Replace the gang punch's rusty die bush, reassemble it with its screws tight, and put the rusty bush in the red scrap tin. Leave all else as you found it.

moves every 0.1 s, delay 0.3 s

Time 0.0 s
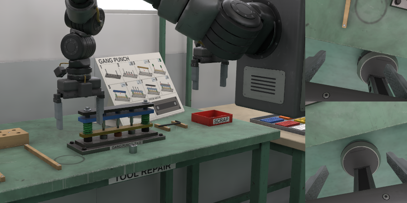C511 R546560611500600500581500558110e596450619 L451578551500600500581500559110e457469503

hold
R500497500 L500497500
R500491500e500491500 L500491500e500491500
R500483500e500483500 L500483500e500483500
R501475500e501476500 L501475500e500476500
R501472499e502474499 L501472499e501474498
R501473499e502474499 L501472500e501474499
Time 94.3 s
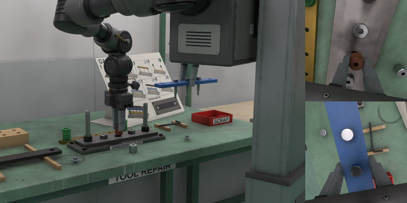C511 R532567668486598489440500580046e584472711 L473597621500600500560500420025e443501575

L551515473
L543513477
L533512482
L518512489
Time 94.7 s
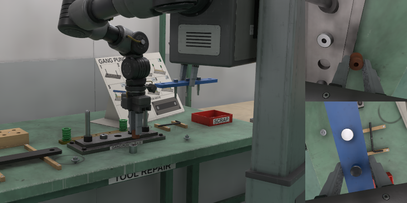C511 R532567668486598489440500580046e584472710 L491601612500600500560500420025e448506578

L510512494
L502507498
L501503499
hold
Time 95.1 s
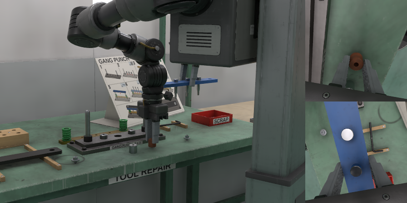C511 R532567668486598489440500580046e584472710 L501606607500600500560500420025e452512580

hold
L500501499500500500519
hold
hold
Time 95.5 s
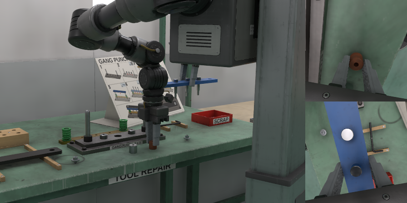C511 R532567668486598489440500580046e584472710 L501607607500600500560500420025e452513580

L500499499
L500494499
L500486499
L496479497e495477503
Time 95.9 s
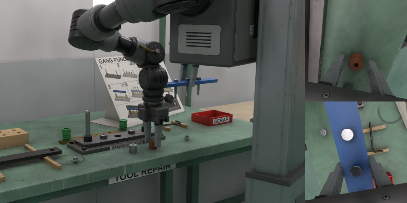C511 R532567668486598489440500580046e584472710 L501607607500600500560500420044e452513580

L490476492e490467501
L480479485e482470492
L471486477e474482480
L468493476500500500500e472489475
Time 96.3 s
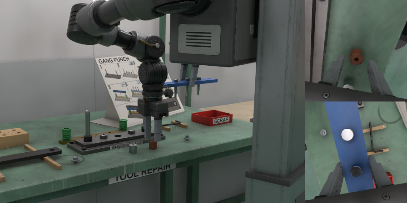C511 R532567668486598489440500580046e584472710 L499600606500600500560500420044e450505581

L473496480e476492477
L484497488e486497485
L493498494e494499493
hold
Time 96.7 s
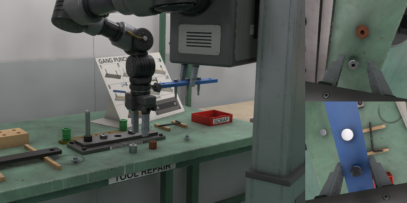C511 R532567668486598489440500580046e584472710 L488596598500600500560500420044e440499573

hold
hold
L500500499
L500503499
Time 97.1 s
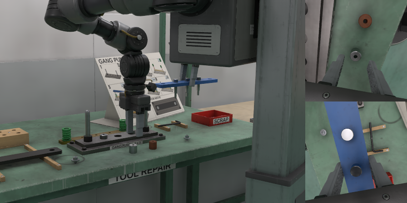C511 R532567668486598489440500580046e584472710 L486596597500600500560500420044e439499571

L499509498
L498515497
L497520496
L497520496
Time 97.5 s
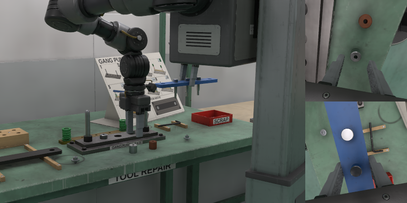C511 R532567668486598489440500580046e584472710 L486597597500600500559500420044e439500571

L498518497
L500513499
L500507499
hold
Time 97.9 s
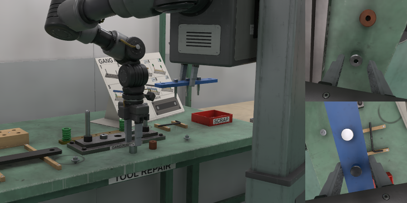C511 R532567668486598489440500580046e584472710 L485605596500600500560500420044e439507569

hold
hold
L500499499500500500460
L500500499500500500460
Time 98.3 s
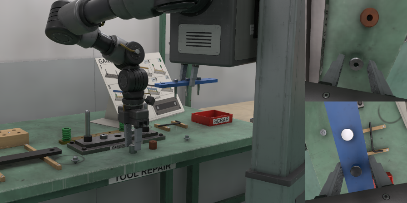C511 R532567668486598489440500580046e584472710 L485607596500600500560500420044e439508568

L501500499500500500460
L501500499
hold
L500499499501500500460
L500499499501500500472
hold
L500496499
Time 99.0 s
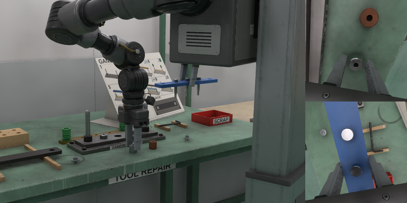C511 R532567668486598489440500580046e584472710 L485607596500600500560500420026e439508568

L500486500
L497478504
L492475515
L485479530
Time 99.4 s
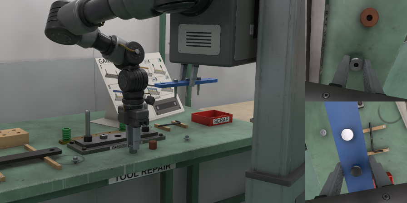C511 R532567668486598489440500580046e584472710 L485606596500600501560500420025e439507568

L476485546e507480513
L472490553
L474493548
L481497536
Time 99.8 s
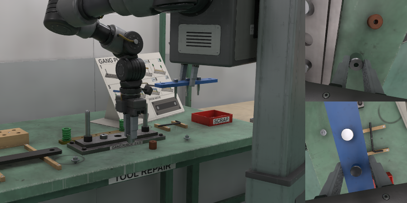C511 R532567668486598490440500580046e584472710 L481597604500600500560500420025e439499571

L489504519
L496508507
hold
hold
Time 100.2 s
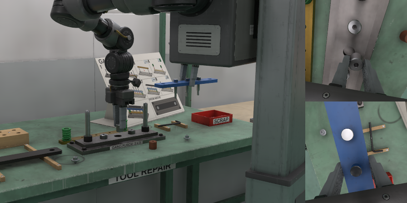C511 R532567668486598489440500580046e584472710 L471596621500600500560500420025e443497576

L500499499
hold
hold
hold
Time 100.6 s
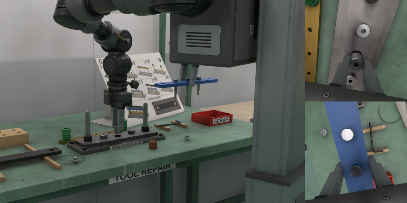C511 R532567668486598489440500580046e584472710 L471598622500600500560500420025e444498576

L500504498
L500507498
L501510498
L500509499
L500509499
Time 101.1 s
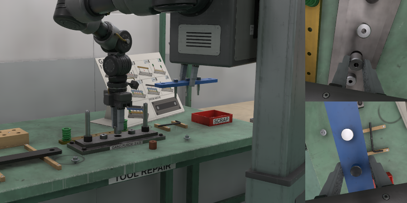C511 R532567668486598489440500580046e584472710 L471599622500600500560500420025e444499576

L500508499
hold
hold
hold
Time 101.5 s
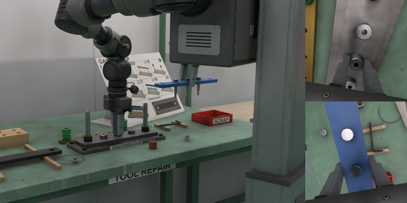C511 R532567668486598489440500580046e584472710 L471603622500600500560500420025e445502576

L500500499500500500517
hold
hold
hold
hold
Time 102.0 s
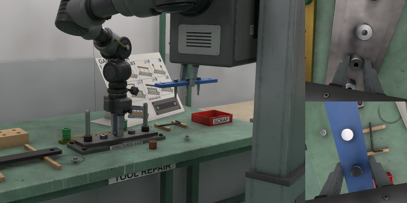C511 R532567668486598489440500580046e584472710 L471603622500600500560500420025e445502576

hold
L501494499
L501485499
L498477502
L493473507e499477503
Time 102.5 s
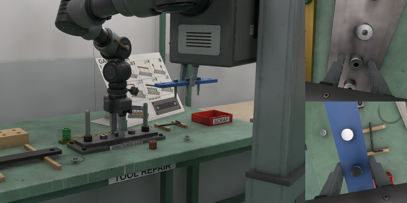C511 R532567668486598489440500580046e584472710 L471603622500600500560500420042e445502576

L485478518
L475486532
L467498537499500500510
L462507532
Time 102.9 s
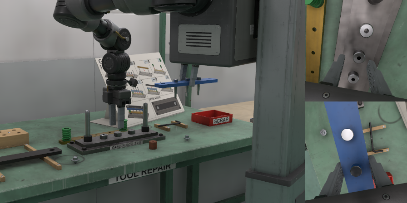C511 R532567668486598490440500580046e584472711 L468594625500600500560500420042e444495577

L466512521
L472513511
L482509504
hold
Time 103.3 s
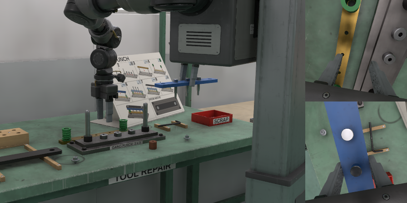C511 R532567668486598489440500580046e584472711 L455596638501600499560499420052e452497584

hold
hold
hold
hold
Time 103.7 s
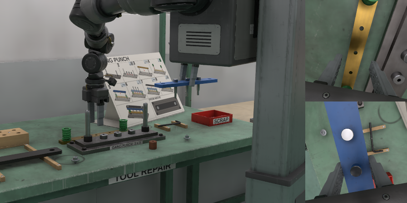C511 R532567668486598489440500580046e584472710 L450598639500600499559499420052e454499585

hold
L500508499
L500517499
L500523499
L499523499501500501500
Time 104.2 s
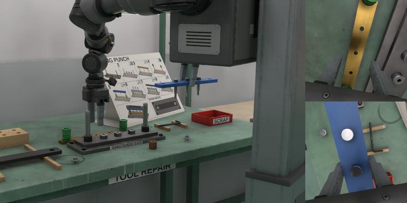C511 R532567668486598489440500580046e584472711 L450599639500600500560500420052e454500585

L500520500
L500517499
L500510499
hold
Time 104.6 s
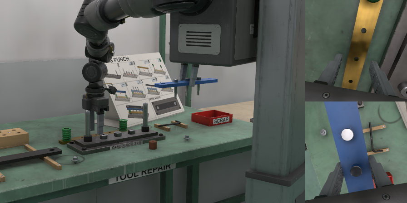C511 R532567668486598489440500580046e584472711 L450608640500600500560500420052e458507586

hold
L501499499
hold
L500499499500500500460
L500499499500500500460
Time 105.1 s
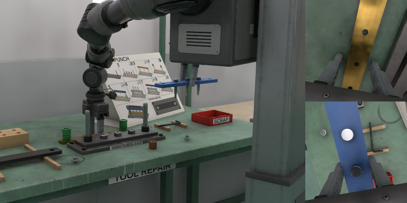C511 R532567668486598489440500580046e584472711 L450610640499600500560500420052e459509586

L501500499500500500460
L501500499500500500460
L500499499500500500465
L500499499
L500495499
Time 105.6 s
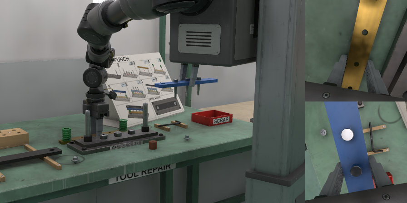C511 R532567668486598489440500580046e584472711 L450610640499600500560500420034e459509587

L500488499
L500476499
L500464499
L500451498
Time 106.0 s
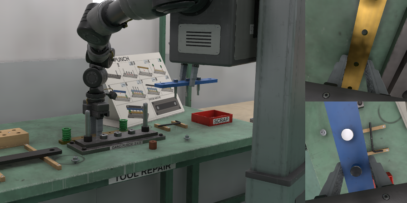C511 R532567668486598489440500580046e584472710 L450610639500600500560500420034e459509586

L501445499
L501444499
L503446497
L508454492
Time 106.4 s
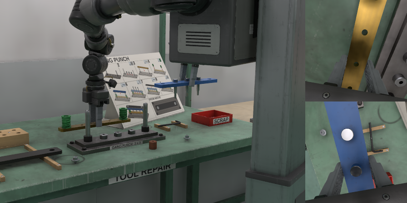C511 R532567668486598489440500580046e584472711 L450594639499600500560500420034e452497584

Re502497500 L517462485e486472487
Re503497500 L528475475e485477486
L537485468e484483484
Re502497500 L538493466e488493487
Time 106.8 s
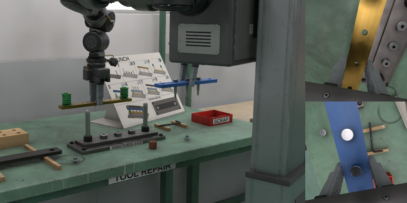C511 R532567668486598489440500580046e584472711 L453577637499600500560500420034e447485580

L535496470e493492492
L525499478e498491497
L515503486e502495501
L508504493e501501501
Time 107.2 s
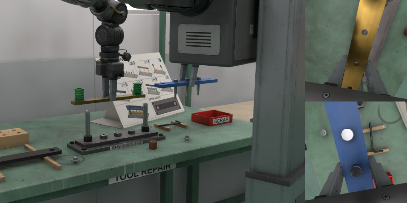C511 R532567668486598489440500580046e584472710 L466574626499600500560501420034e442480575

Le501502501
L501498498
hold
hold
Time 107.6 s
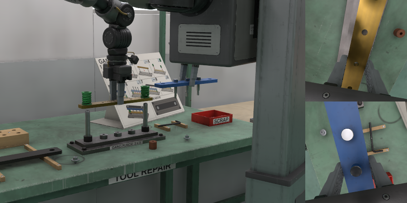C511 R532567668486598489440500580046e584472710 L470576623499600500560500420034e442480576

L502500498
L503504498499500501500
L503508498
L501509498
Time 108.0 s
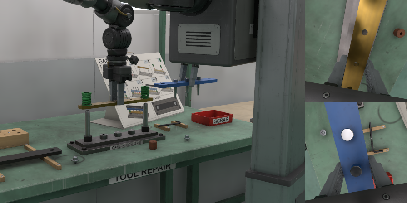C511 R532567668486598489440500580046e584472710 L470576622499600500560500420034e442480575

L500514498
L501519498
L501522499e503516503
L501523499e503516502
